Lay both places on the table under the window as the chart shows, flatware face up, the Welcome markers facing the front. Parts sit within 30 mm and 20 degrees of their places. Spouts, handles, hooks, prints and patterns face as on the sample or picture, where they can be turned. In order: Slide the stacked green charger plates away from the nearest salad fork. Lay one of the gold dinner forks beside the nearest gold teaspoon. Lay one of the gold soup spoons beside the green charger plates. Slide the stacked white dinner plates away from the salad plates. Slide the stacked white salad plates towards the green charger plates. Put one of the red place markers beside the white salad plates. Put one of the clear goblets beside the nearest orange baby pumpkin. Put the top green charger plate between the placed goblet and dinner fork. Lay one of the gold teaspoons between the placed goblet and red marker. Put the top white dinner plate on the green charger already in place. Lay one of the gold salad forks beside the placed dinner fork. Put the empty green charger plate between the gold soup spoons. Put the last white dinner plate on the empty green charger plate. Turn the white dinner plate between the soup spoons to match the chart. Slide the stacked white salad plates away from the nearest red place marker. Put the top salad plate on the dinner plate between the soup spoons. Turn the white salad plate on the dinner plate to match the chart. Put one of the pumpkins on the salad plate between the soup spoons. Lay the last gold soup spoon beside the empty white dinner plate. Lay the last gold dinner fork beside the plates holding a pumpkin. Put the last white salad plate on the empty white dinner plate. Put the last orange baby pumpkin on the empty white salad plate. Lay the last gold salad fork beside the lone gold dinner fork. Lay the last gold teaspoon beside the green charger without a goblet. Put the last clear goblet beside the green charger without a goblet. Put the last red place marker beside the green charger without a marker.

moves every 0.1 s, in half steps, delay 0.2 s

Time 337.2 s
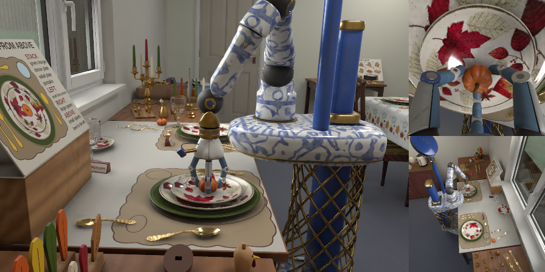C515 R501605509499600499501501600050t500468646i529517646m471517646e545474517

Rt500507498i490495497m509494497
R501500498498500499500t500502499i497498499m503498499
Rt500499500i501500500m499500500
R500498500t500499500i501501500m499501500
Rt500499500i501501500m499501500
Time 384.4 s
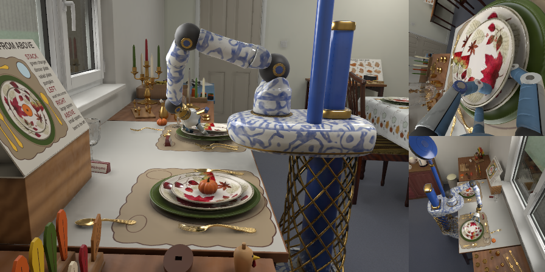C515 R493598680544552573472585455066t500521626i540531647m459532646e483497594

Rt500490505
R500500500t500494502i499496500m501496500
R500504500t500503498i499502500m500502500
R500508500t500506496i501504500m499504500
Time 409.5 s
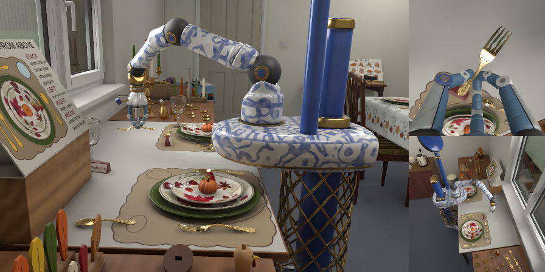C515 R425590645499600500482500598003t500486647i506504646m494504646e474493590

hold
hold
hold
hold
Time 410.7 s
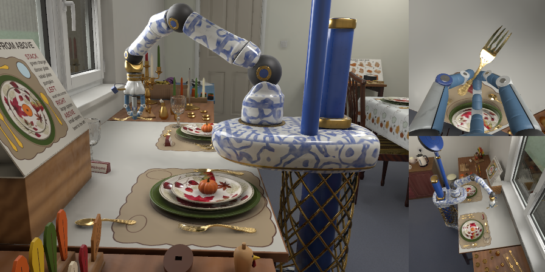C515 R424574630498600500483500599003t500486647i506504646m494504646e479477576

R507462391
R508468390498502499500
R511472389498502499500
R515476390498504499500e537468435
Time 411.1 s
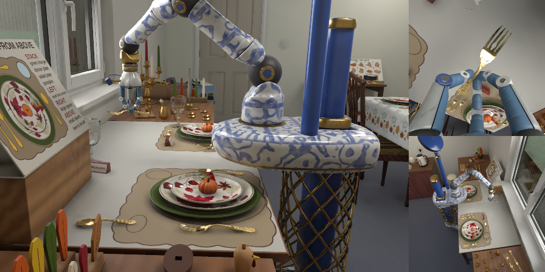C515 R425565608499600500485500599003t500486647i506504646m494504646e485467562

R519482388
R522486388500502500500
R525488390500502500500
R527492391
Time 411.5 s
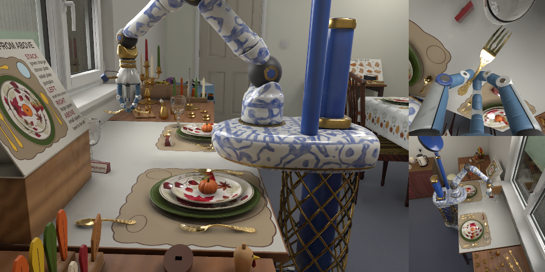C515 R429560582498600500487500599003t500486647i506504646m494504646e494460549

R530496391498502499500
R534498391500504497500
R537500391
R538504392498502499500
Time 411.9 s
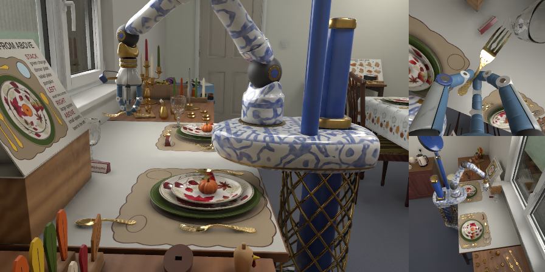C515 R436559559499600500489500599003t500486647i506504646m494504646e503455540

R543508396498502499500
R545508397500504500500
R548510396
R551514399498502499500
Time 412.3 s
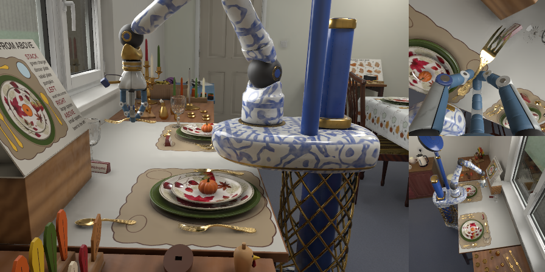C515 R444561537499600500491500600003t500486647i506504646m494504646e512453533

R554516401498502499500
R555518404498504499500
R556520405e535506461
R559522404
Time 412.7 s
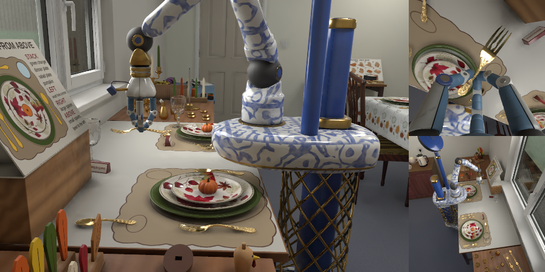C515 R454563518499600500493500600003t500486647i506504646m494504646e519453527

R562524407500502500500
R564526411500504500500
R568526413
R569530414498502499500
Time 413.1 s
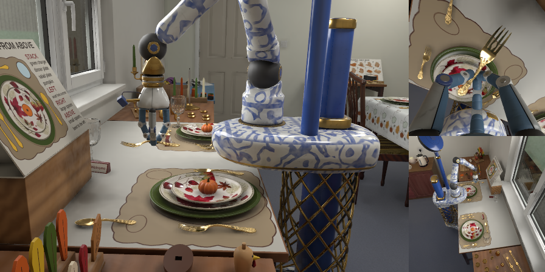C515 R468569496500600500495500600003t500486647i506504646m494504646e527455518

R570532417
R571534418498502499500
R573534419499504502500
R575536423
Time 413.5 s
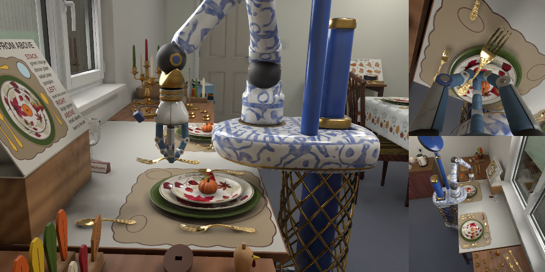C515 R481575481500600500496500600003t500486647i506504646m494504646e534459510

R575538426498502499500
R577542427498502499500
R579544431498504499500
R578548436
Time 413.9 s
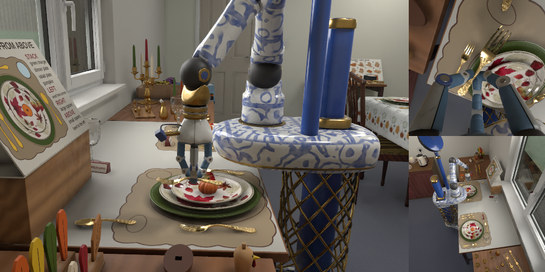C515 R497583464500600500498500600003t500486647i506504646m494504646e542465502

R569562446498502499500
R552574459
R532576476
R513566492
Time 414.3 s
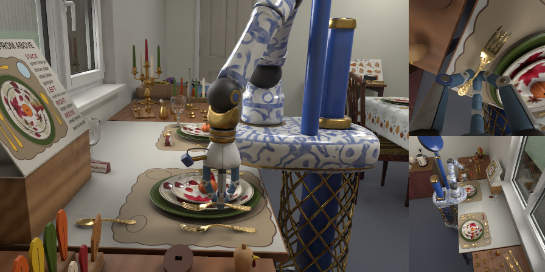C515 R512595452501600500500500600003t500486647i506504646m494504646e548475493

R501548498
R500530500
R499514502
hold
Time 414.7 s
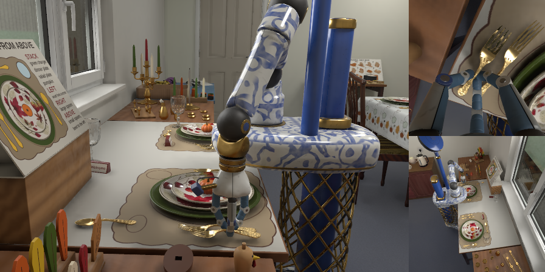C515 R515607450501600500500500600003t500486647i506504646m494504646e547482489

hold
hold
hold
R499498502500502500500i492495495
R500498503t500504497i497498497m503498497
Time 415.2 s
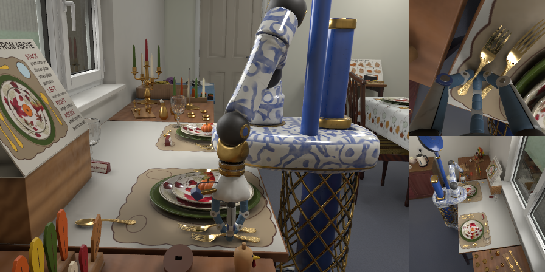C515 R515608450501600499501501600003t500486647i506504646m494504646e546482489

R500498503t500497499i507504500m493503500
R502496501t500492500i514507501m487507501
R500482500t500491500i514507501m486507501
R499462502t500494501
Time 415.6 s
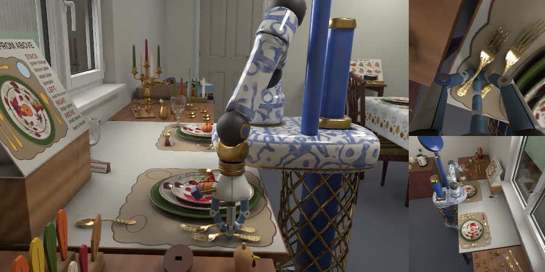C515 R515608450501600499501501600019t500480646i514508646m486508646e546482489

R496438502m496502500
R488422503i501501500
R463426507502498501500
R431442514502496501500
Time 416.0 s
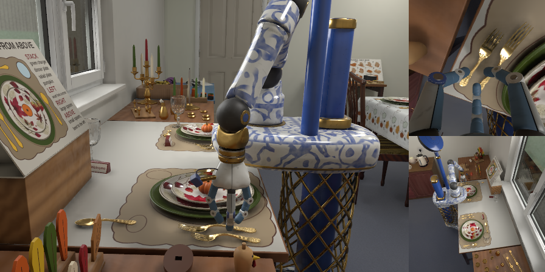C515 R514597450501600499501501600031t500476647i520512646m480512646e548474494

R408464518500496500500
R399480521500496500500
R396490521500494500500
R394494520500494500500
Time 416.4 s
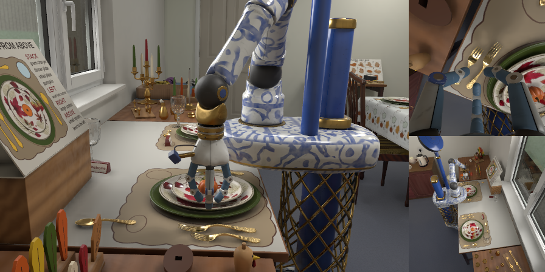C515 R494587454500600499498501600031t500476647i520512646m480512646e540471497

R395496523500494500500
R396498521500494500500
R396502521e441530497
R396506521499496502500
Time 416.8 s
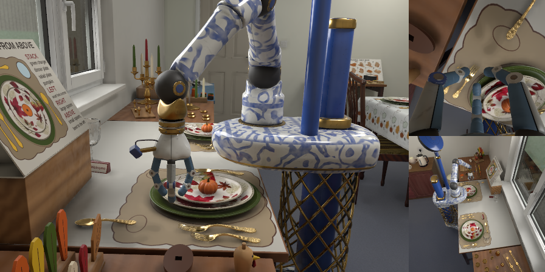C515 R475587458501600499494501600031t500476647i520512646m480512646e526474497

R396508521500494503500
R396510521499494502500
R404512520499494502500
R416512518
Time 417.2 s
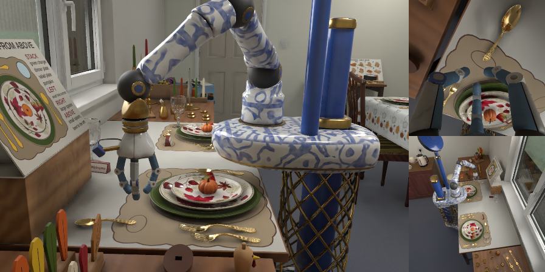C515 R453588462500600500490501600031t500476647i520512646m480512646e512482497

R433510514499496502500
R451508509
R474504506
hold
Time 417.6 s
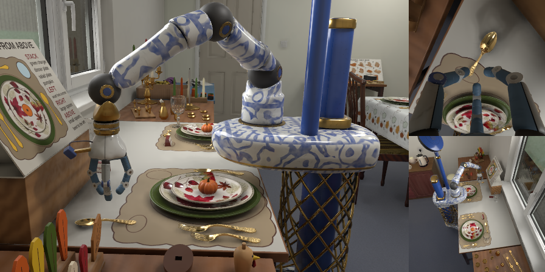C515 R439590465500600499487501599031t500476647i520512646m480512646e502490499

hold
hold
hold
R499516502
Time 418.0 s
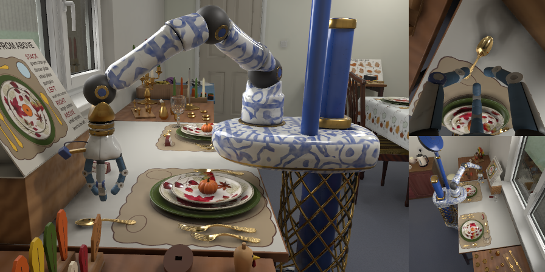C515 R438591466500600499487501599031t500476647i520512646m480512646e501490499

R499534502
R497554500
R499564502501498498500
R499560502
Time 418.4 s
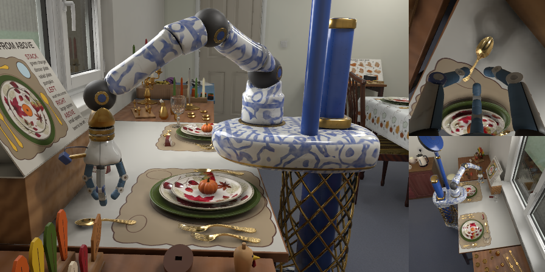C515 R437599466500600499487501599031t500476647i520512646m480512646e500494499

R499550502
R500536500
R500526500
R500514500
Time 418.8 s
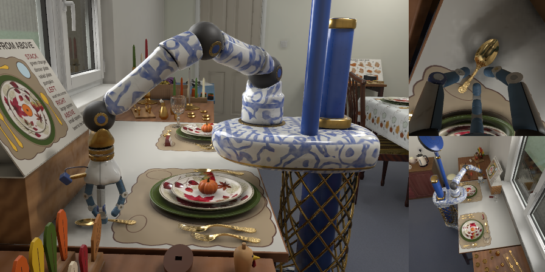C515 R437608466500600500487500599031t500476647i520512646m480512646e497502498

hold
hold
R500498500t500505500i496498500m504498500
R501492498
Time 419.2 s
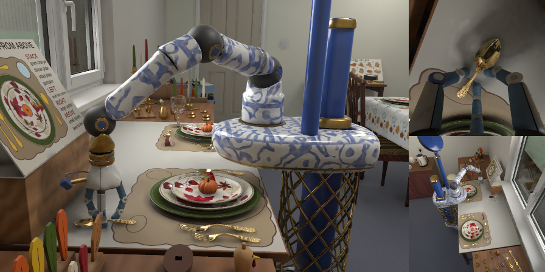C515 R437609466500600499487501599031t500477647i520512646m480512646e497502498

Rt500505500i496497500m504498500
R501496498t500505500i496497500m504498500
Rt500505500i496497500m504498500
Rt500505500i496498500m504498500
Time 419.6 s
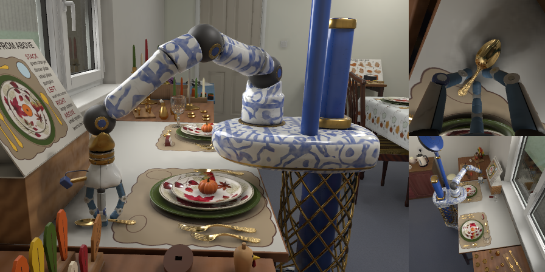C515 R437608466500600499487501599019t500484647i515509646m485509646e497502498

R501498498t500505500i496498500m504497500
Rt500501500i496497500m504497500
R500500500i496497500m504497500
Ri495497500m505497500
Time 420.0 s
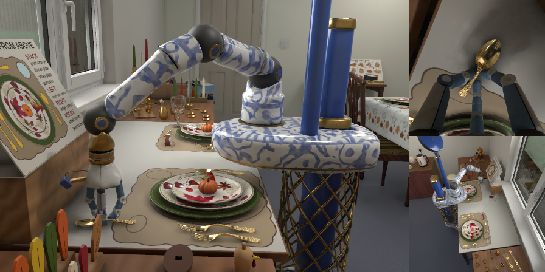C515 R437608465500600499487501599011t500487647i511507647m488507647e497502497

Ri495496499m505497499
Ri495496499m505496499
Rt500503499i498498499m502498499
Rt500507497i495496496m506496496
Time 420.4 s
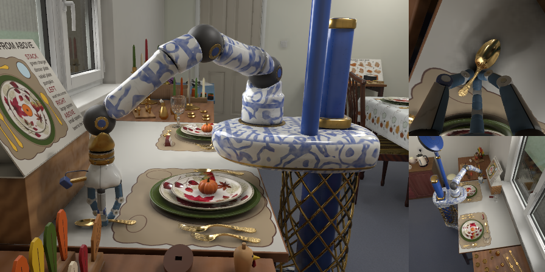C515 R437608465500600499487501599006t500485647i507505647m493505647e497502497

Rt500510495i491494493m509494493
R500496500m509494494
R500484500
R500470500
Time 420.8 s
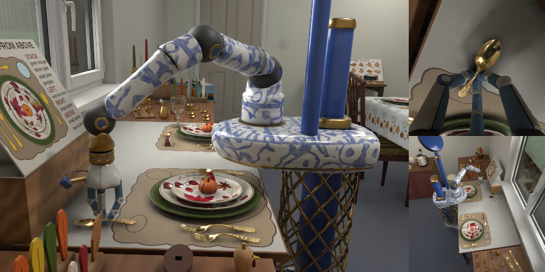C515 R437608465500600499487501599003t500487647i506504646m494504646e497502498

R500446500
R500428500
R500428500
R500444503
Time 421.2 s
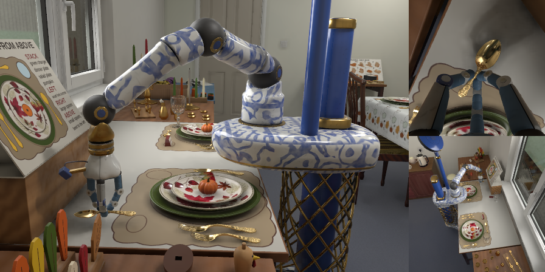C515 R437596465500600499487501599003t500487647i506504646m494504646e499495499

R500468500
hold
hold
hold
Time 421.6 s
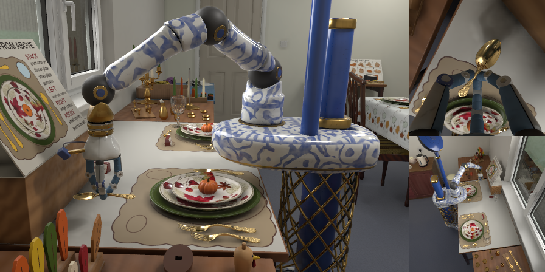C515 R437591465500600499487501599003t500487647i506504646m494504646e501491500

R501498508500494500500
R504498518500484500500
R507496527500474500500
R510496537500468500500
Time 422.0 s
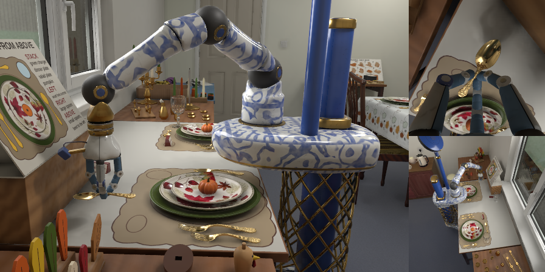C515 R438591468500600499479501598003t500487647i506504646m494504646e501490500

R510494541500464500500
R511496543500462500500
R511496543500462500500
R511496543500462500500e502472518
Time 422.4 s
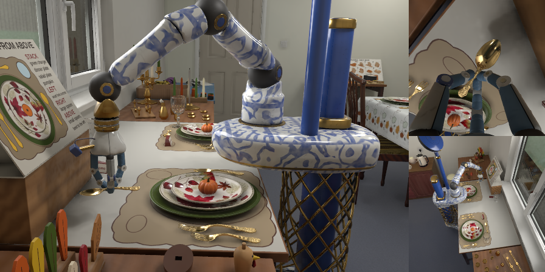C515 R440590476500600499455501589003t500487647i506504646m494504646e501483505

R508498543500462500500
R510500541500462500500
R511500543500462500500
R511500543500460500500
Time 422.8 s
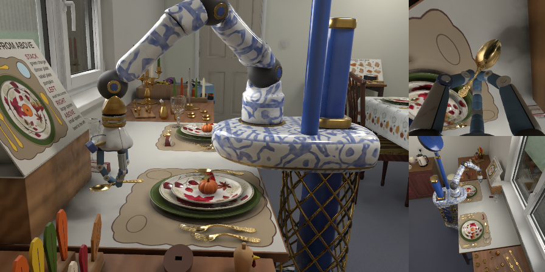C515 R441590484499600499435500576003t500487647i506504646m494504646e500477509

R510502541500462500500
R510502541501462498500
R511504543501462498500
R511504543500462500500
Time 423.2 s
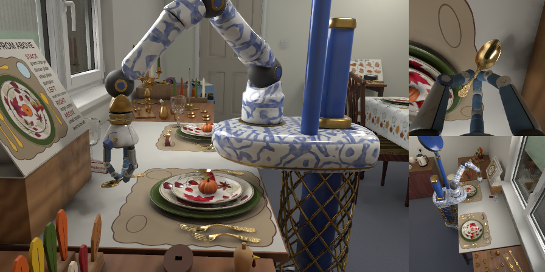C515 R444590493500600499416500555003t500487647i506504646m494504646e499473515

R511506543500462500500
R510506541500462500500
R510506541500462500500
R511510543501462498500
